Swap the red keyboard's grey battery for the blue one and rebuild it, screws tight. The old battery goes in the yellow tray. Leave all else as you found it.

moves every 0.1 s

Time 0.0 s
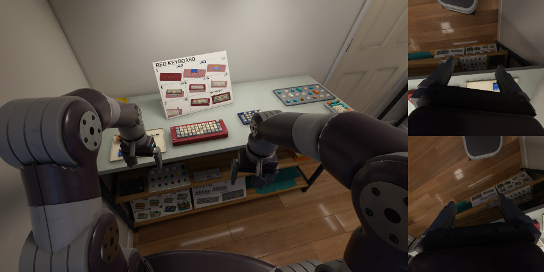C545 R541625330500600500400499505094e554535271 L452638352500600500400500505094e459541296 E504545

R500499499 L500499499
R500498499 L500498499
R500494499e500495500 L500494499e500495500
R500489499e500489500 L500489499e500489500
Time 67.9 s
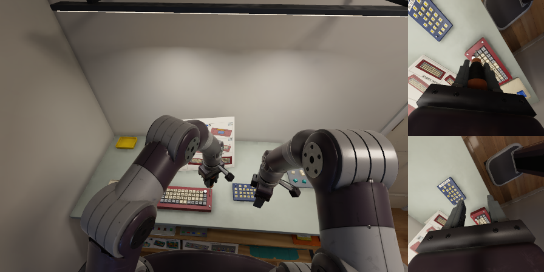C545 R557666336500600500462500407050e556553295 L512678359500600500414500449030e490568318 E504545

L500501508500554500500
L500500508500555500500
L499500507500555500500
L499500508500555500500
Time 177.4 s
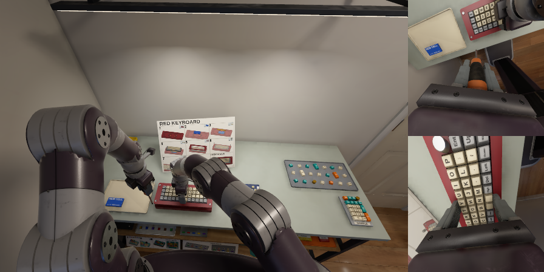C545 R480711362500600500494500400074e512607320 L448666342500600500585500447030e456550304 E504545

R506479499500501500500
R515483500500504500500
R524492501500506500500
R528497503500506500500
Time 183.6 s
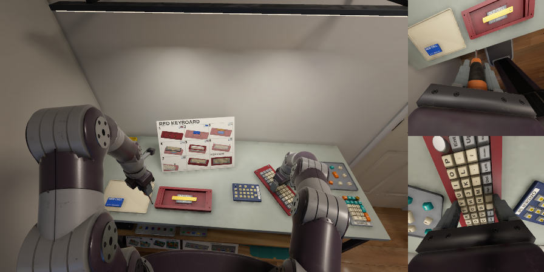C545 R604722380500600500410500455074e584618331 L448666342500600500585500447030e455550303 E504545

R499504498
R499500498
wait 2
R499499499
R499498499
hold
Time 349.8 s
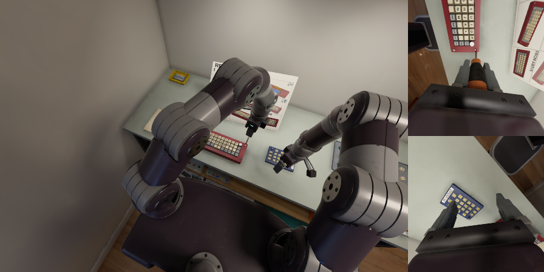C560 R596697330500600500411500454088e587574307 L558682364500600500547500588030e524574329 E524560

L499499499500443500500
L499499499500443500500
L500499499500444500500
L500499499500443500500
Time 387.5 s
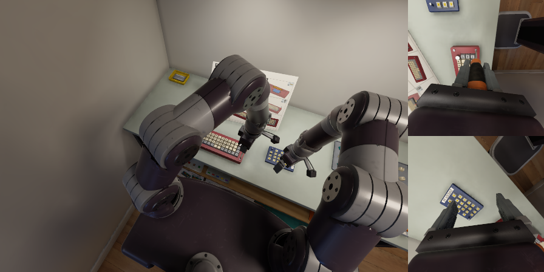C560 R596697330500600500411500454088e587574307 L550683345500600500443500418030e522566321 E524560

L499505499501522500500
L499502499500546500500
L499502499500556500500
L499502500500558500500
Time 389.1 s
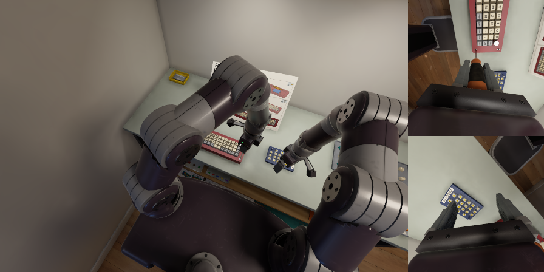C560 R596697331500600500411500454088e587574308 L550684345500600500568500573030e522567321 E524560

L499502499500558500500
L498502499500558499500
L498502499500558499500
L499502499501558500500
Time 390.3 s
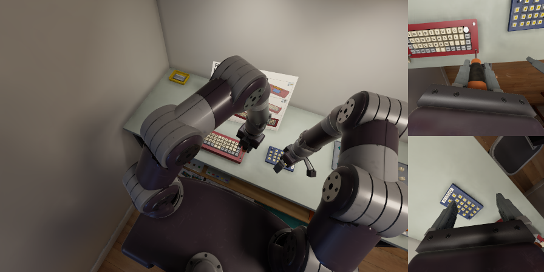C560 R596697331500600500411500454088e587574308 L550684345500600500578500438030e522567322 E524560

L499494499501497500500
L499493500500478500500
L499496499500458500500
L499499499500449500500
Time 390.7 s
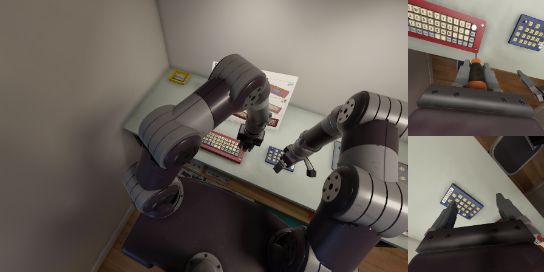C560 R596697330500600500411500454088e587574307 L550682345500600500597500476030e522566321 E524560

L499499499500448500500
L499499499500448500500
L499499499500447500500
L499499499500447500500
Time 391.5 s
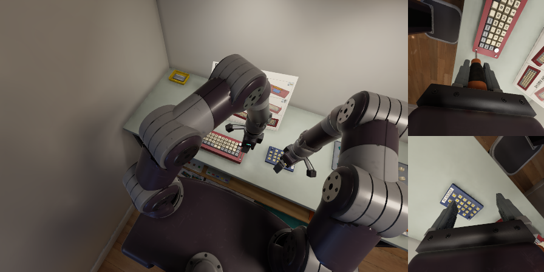C560 R596697330500600500411500454088e587574307 L550682345499600500520500598030e522566321 E524560

L499499499500447499500
L499499500500447500500
L499499499500448500500
L499499499500448500500
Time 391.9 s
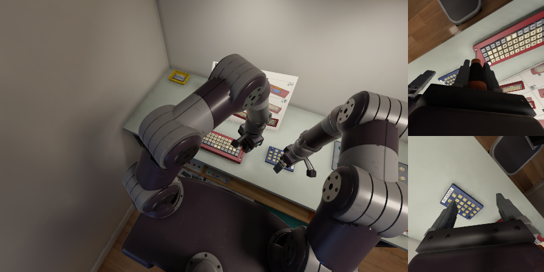C560 R596697330500600500411500454088e587574307 L550682345500600500443500582030e522566321 E524560

L499500499500451500500
L499504499500470500500
L499507499500493500500
L499504500500520500500
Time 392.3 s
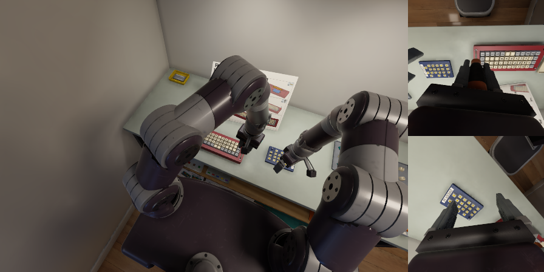C560 R596697330500600500411500454088e587574307 L550684345500600500421500561030e522567321 E524560

L499502499500542500500
L499502499500552500500
L499502499500554500500
L499502499500554500500
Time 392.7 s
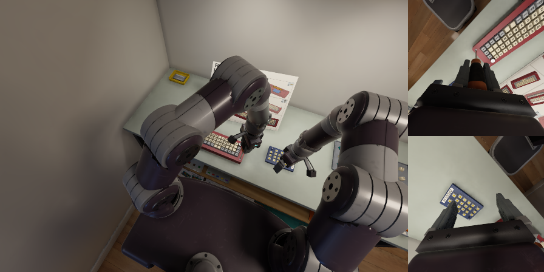C560 R596697331500600500411500454088e587574308 L550684345500600500485500599030e522567321 E524560

L498502499500554499500
L498502499500554499500
L499502499501553500500
L499502499501554500500
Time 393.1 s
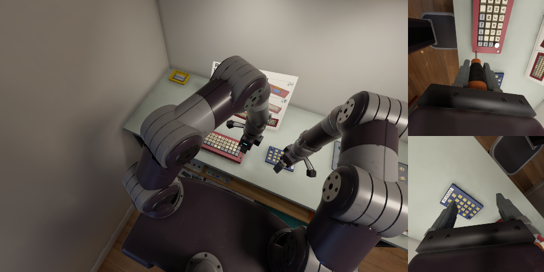C560 R596697331500600500411500454088e587574308 L550684345500600500561500579030e522567321 E524560

L499502500500554500500
L499502500500554500500
L499502500500554499500
L499502499501554499500
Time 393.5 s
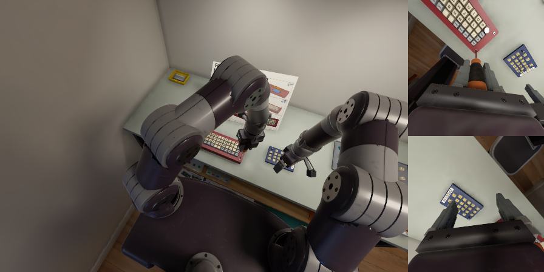C560 R596697331500600500411500454088e587574308 L550684345500600499599500511030e522567322 E524560

L499502499501554499500
L499502499500554499500
L499502500500550500500
L499502499500532500500
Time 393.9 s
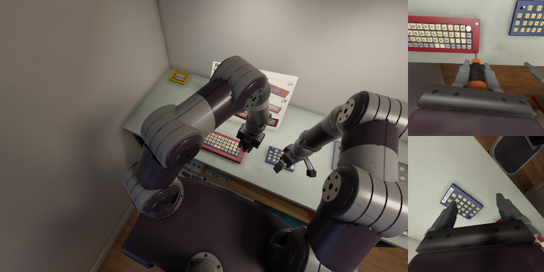C560 R596697331500600500411500454088e587574308 L550684345499600499582500442030e522567322 E524560

hold
L499502499501504499500
hold
hold
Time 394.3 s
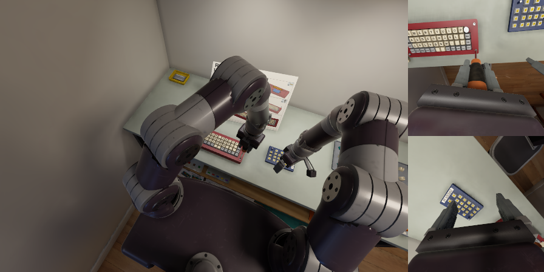C560 R596697331500600500411500454088e587574308 L550684345500600500579500439030e523567322 E524560

R498498500500499500462 L499499500500499500500
R496496500501498502500 L499494500500496500500
R493494499502497503500 L499483499500496500500
R491492498502496504500 L498475498500495499500
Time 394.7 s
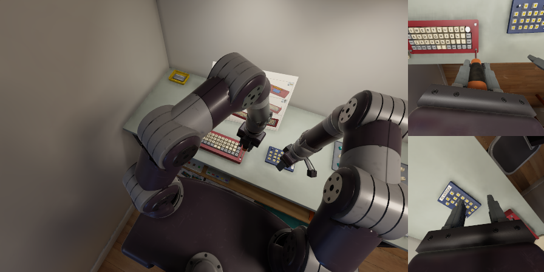C560 R594695330496600502413498450050e587573306 L550679345500600500582500443030e521565320 E524560

R488489499503495505500 L498479496498482496500
R486488499504494507500 L498488495495468494500
R485487500504493508500 L498494496493461493500
R484486501504492508500 L499496496492459493500
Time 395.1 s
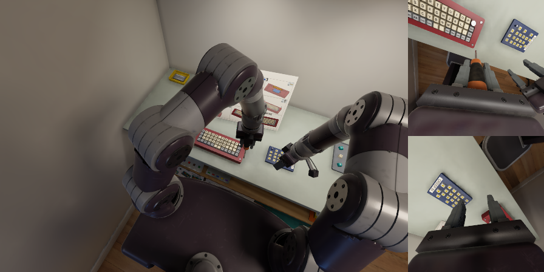C560 R588690331486599506419492442050e586569303 L550674343511599495599488489030e516560320 E524560

R482485500505491508500 L498497495490459494500
R481484500506491509500 L498496495489459494500
R481483500507492509500 L498496494488459495500
R481483499507492509500 L498496494486460496500
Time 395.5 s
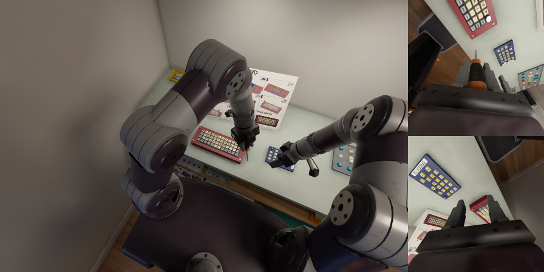C560 R580683331472595513429488431050e585566297 L549673341525596489584484552030e511558321 E524560

R481483499507491509500 L498496495484461496500
R482483500507491509500 L498496495483461497500
R482483500508492508500 L498496495482461498500
R481483500508492508500 L498495495481462498500
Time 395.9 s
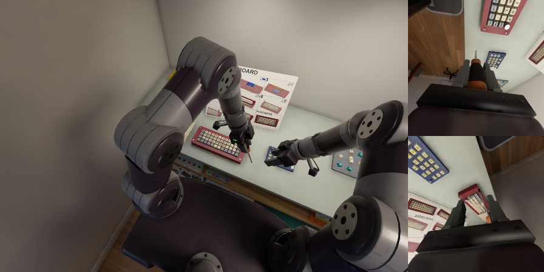C560 R572675331458589519440489421050e584563291 L549672339538591483538501593030e507558322 E524560

R481483499508492508500 L498495494480463499500
R482483499508492508500 L498496494478464500500
R483483499508493508500 L498496495477464500500
R483484500508493508500 L498496495476465500500
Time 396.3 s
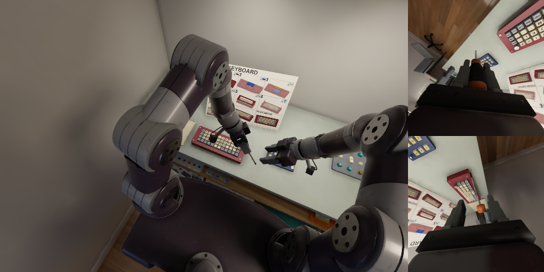C560 R565668331446581524451492413050e582561288 L548670337550584478483534593030e504559325 E524560

R485486500508494507500 L497496495474466501500
R487487500507495506500 L497496495473467502500
R489489499506496504500 L498496495473469502500
R491491499505496503500 L498495496475473502500
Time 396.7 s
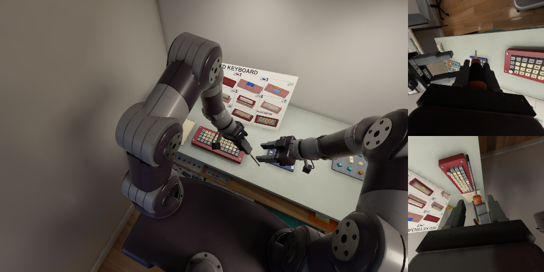C560 R560663331438574527458498409050e581560285 L548669335561575473445564553030e502560330 E524560

R492493499504497503500 L498496496480479502500
R495494499503498502500 L499497497485485501500
R497496499 L499499498491492501500
R498498499500500501500 L499499498497497500500
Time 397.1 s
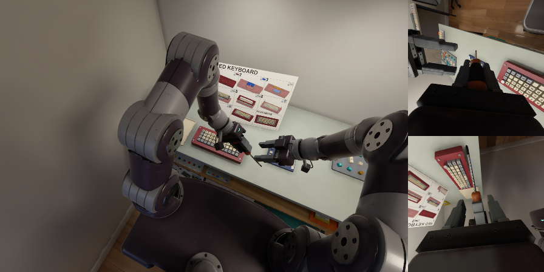C560 R558661331436571528460500408050e581560284 L547668335565570471436571528030e500562332 E524560

R499499499500500501500
hold
hold
hold
R495505501
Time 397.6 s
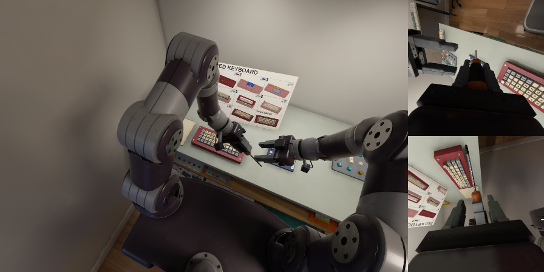C560 R558661331435571528460500408050e581560284 L547668335565570471436571528030e500562332 E524560

R489511504
R486515505
R484516505
R485514505
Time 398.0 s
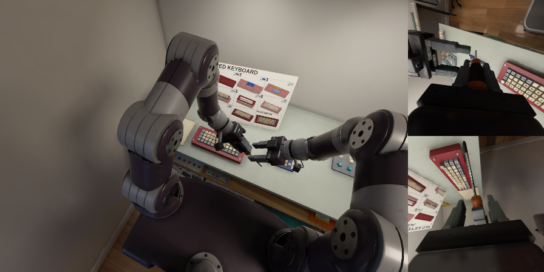C560 R552667333435571528460500408050e579565289 L547668335565570471436571528030e500562332 E524560

R489511504
R494506502
R497502500
hold
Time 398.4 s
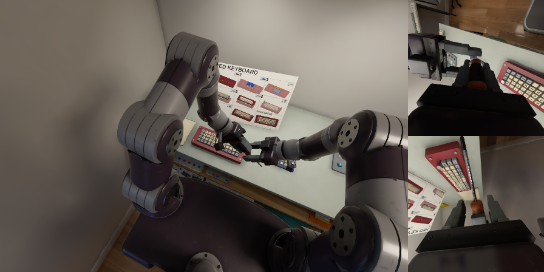C560 R549671335435571528460500408050e578568291 L547668334565570471436571528030e500562332 E524560

hold
R500499499500500500460
R500499499500500500460
R499499499500500500464
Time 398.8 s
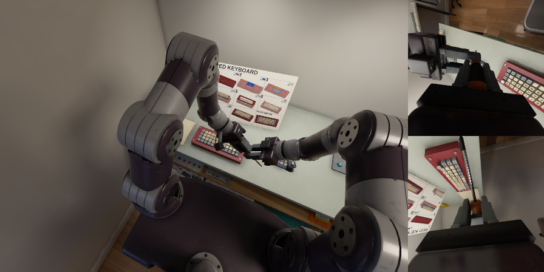C560 R549671335435571528460500408027e578568291 L547668335565570471436571528030e500562332 E524560

hold
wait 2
R500500499 L500499499500500500526
hold
hold
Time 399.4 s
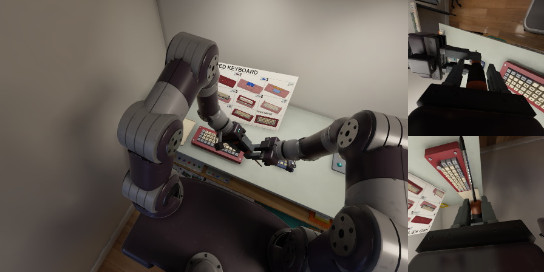C560 R549671335435571528460500408026e578568291 L547668335565570471436571528056e500562332 E524560

hold
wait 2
L492491502
L483482507
L475474511500500501500
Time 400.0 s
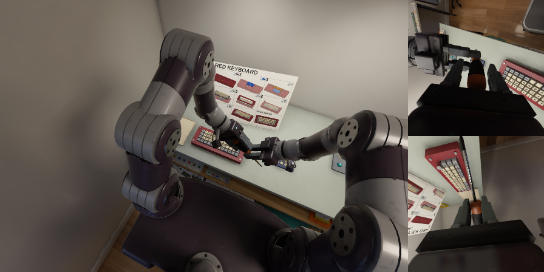C560 R549671335435571528460500408026e578568291 L544664336565570471436571528056e497558331 E524560

L468469515500499502500
L461474522501497507500
L456482528502496513500
L452489534502494518500
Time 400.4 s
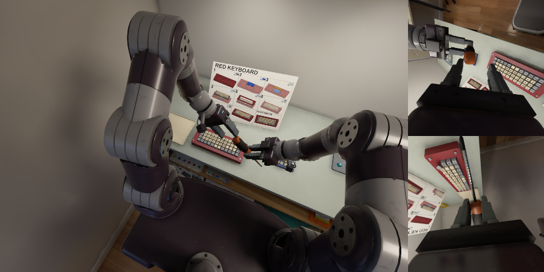C560 R549671335435571528460500408026e578568291 L528653346559577475428564527056e486549327 E524560

L449493538503492521500
L447494540504491523500
L446494540505491523500
L446493541506490522500
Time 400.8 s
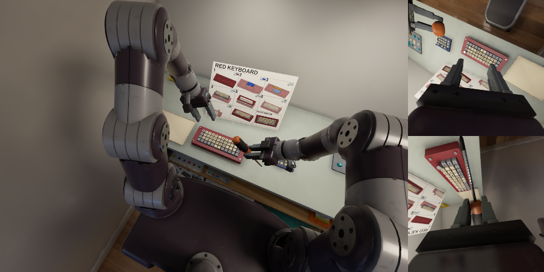C560 R549671335435571528460500408026e578568291 L504651362534593485409537518056e480545326 E524560

L447492540507490521500
L451492537507490520500
L456493533507491518500
L467494524506494514500
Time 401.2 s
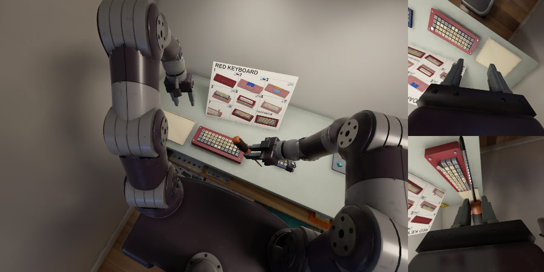C560 R549671335435571528460500408026e578568291 L483648378508600496401509506056e477545328 E524560

L479496515504496509500
L490497507502497505500
hold
L500499499
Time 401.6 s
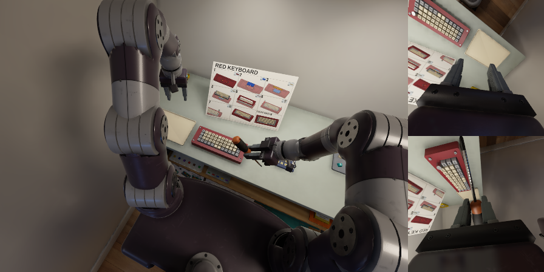C560 R549671335435571528460500408026e578568291 L477647382500600500400500502056e477545329 E524560

hold
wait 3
L501499498
hold
hold
